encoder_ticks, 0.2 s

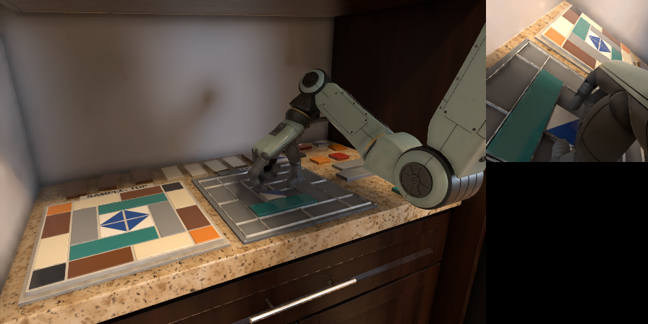R joints 5 14 102 41 -111 -70, 525 85 28, -5 2 -100, 13 99 1, 31, tips 21 22 131, 21 91 132, 8 52 89, -13 49 79. Torso joints 732. Base. Camera -50 501 341, 82 -47 -32, -50 -86 -3
2110,2209,3203,2513,786,1248,31,21,22,131,21,91,132,8,52,89,-13,49,79,732,0,0,2048

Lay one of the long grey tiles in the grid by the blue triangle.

2164,2199,3234,2508,799,1297,31,21,22,131,21,92,132,8,52,89,-13,49,79,732,0,0,2048
